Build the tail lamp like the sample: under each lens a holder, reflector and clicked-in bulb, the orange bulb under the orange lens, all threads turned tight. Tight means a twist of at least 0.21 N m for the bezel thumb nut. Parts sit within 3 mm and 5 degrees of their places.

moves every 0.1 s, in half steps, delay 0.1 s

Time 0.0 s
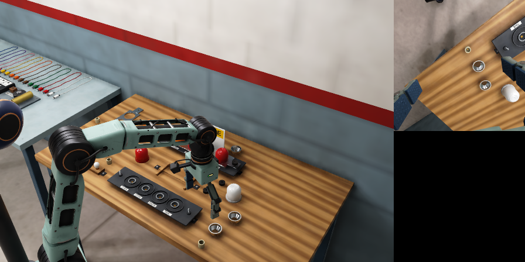C535 R507724471500600500448500585138e432638429

hold
R500494500
R500480500e500482500
R500464500e500464500
R500454500e500456500
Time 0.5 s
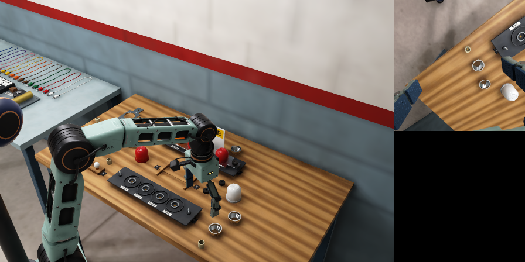C535 R507721471500600500447500585138e432636429

R500454500e500458500
R500454500e500458500
R500460500e500458500
R500474500e503462501
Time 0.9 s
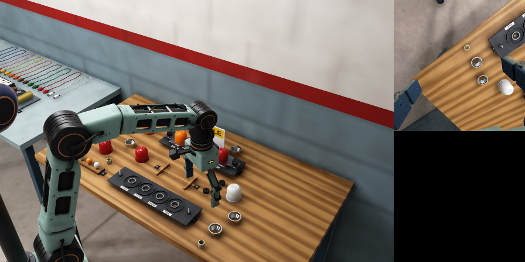C535 R507710471500600500447500585138e432625429

hold
hold
hold
hold
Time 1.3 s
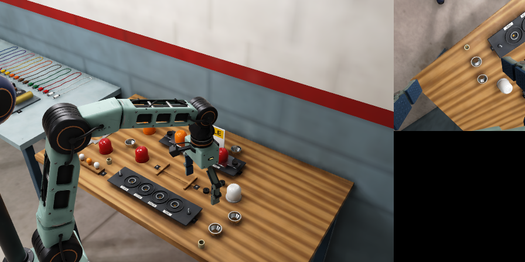C535 R507709471500600500448500585138e432622429

hold
B501501501
B507503506
B518507515
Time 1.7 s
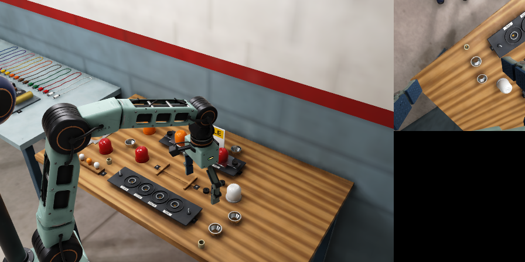C535 R507708472500600500447500585138e432622430

B529513525
B538518533
B547521540
B553524545
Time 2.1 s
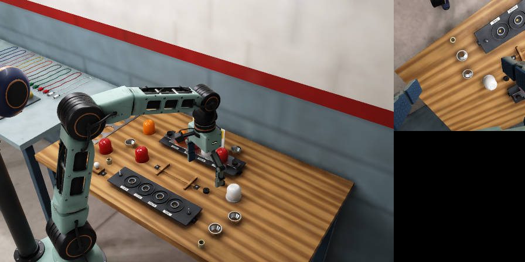C535 R510708492500600500440500580138e437622441

B556526549
B557527550
B556527549
B555526548
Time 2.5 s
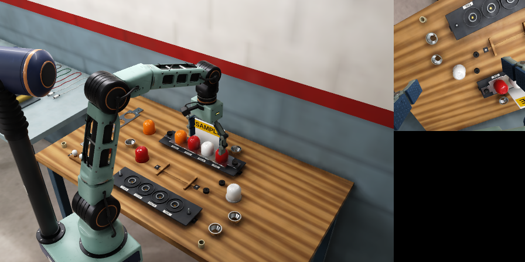C535 R511708536500600500428500569138e449622476

B549523543
B542520537
B535516531
B525511522
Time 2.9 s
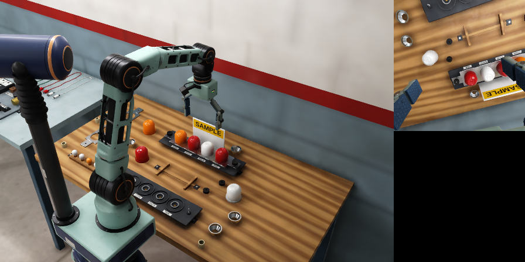C535 R507709563500600500421500561138e452622495

B514506512
hold
hold
hold
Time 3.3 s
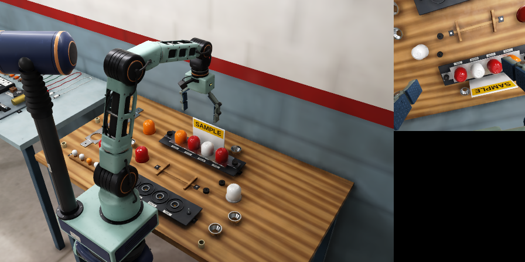C535 R506709571500600500419500558138e453622504

hold
hold
E495500
E474499
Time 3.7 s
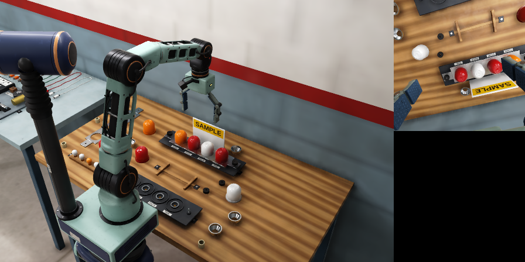C535 R506708571500600500419500558138e452622503

E443498
E411496
E390496
E387496
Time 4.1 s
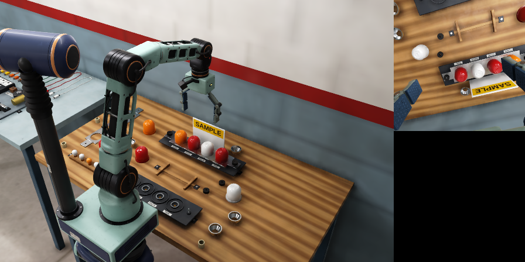C535 R506708571500600500419500558138e453622503

E403496
E434497
hold
hold
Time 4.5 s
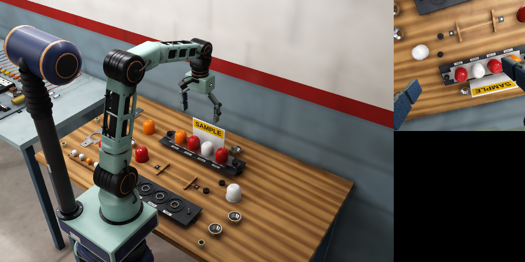C535 R506708571500600500419500558138e453622503

hold
hold
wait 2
R473508505500496500460
R442516513500494500460
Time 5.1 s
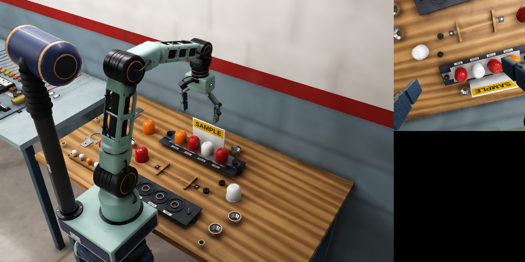C535 R505709571500600500419500558138e452622503

R418524522500492500460
R406530524500488500460
R402532525500488500460
R399534525500488500460
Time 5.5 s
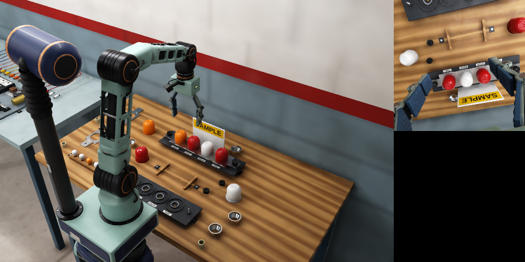C535 R490714575500600500415500553098e448621501

R399536525501486502461
R399538525501488502500
R401540524501488502500
R402542525498488501500
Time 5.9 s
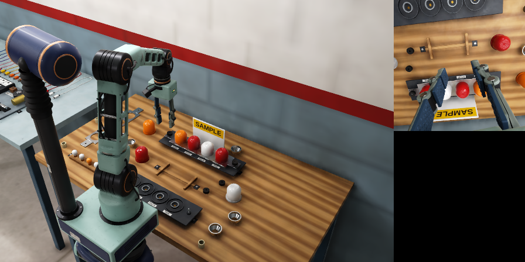C535 R468722580501600500411500545044e445621501

R402544525498488501500
R405546525501488502500
R404548524501486502500
R407550521501488502500
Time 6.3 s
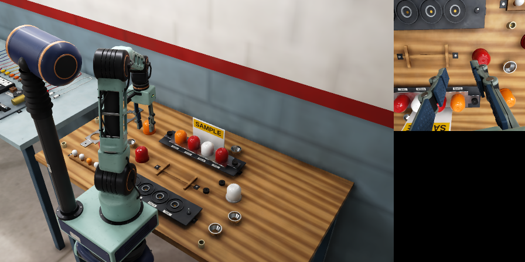C535 R446731586501600499407501536044e443622508

R411554523501488502500
R412558521501488502500
R415560522501488502500
R418564519501488502500
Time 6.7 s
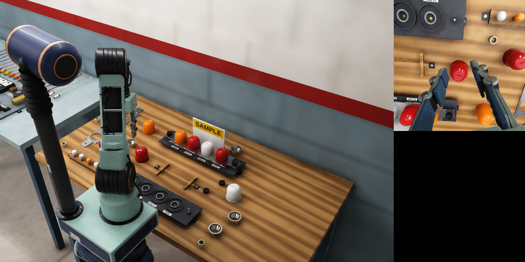C535 R426744591501600500404501527044e440626519

R422574518501488502500
R430580517501488502500
R442584516501488502500
R460580512501490502500
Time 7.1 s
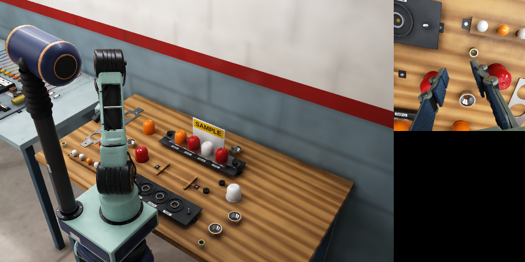C535 R409760595500600499402501518044e434634533

R476570506501490502500
R489554502501492502500
R496530501
hold
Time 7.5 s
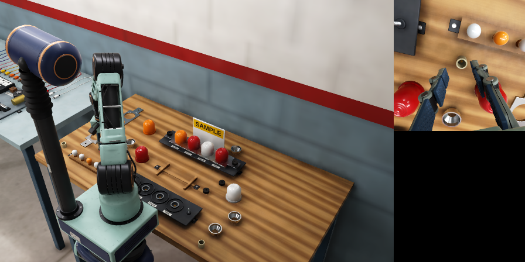C535 R402775597500600499401500511044e430642543

hold
hold
R497514497
R493530495
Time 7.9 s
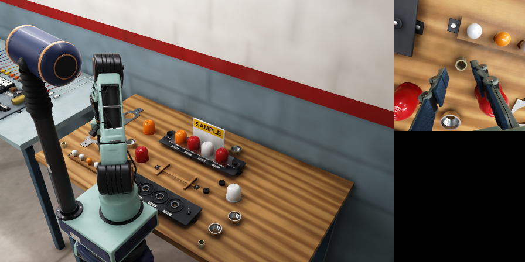C535 R402776597500600500401500510044e429642543

R493534498
R497526500
R500516500
hold
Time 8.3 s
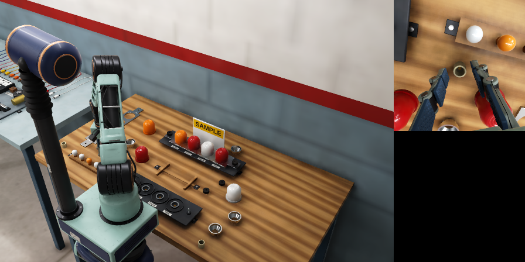C535 R401783596500600500401500511044e428646547

hold
R500500500500500500476
hold
hold
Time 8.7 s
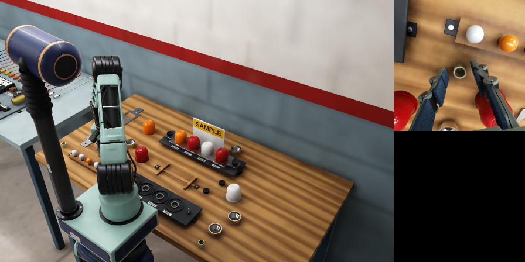C535 R401784596500600500401500511042e428646547

hold
hold
hold
hold
R500500500500500500496
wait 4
R503474497
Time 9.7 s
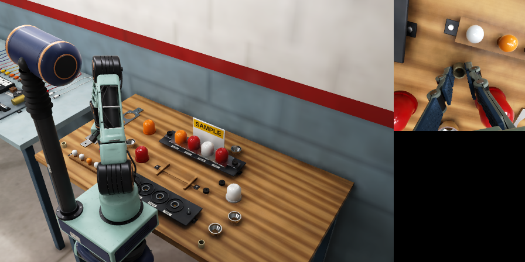C535 R401784596500600500401500511023e428646547

R509448489
R525434470
R540434452
R552444438
